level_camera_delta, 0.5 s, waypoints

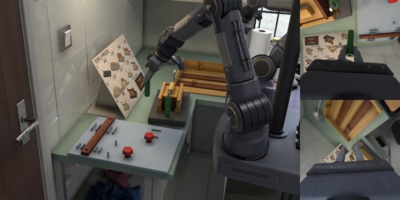R 376 483 1640, -41 85 33, 43 50 -75, 29. L 5 583 1367, -44 87 24, -47 0 -88, 22. Base. Camera 1598, 1 45 89, 100 -3 0

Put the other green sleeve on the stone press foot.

R500500500 L583460660500558500496 B500500500
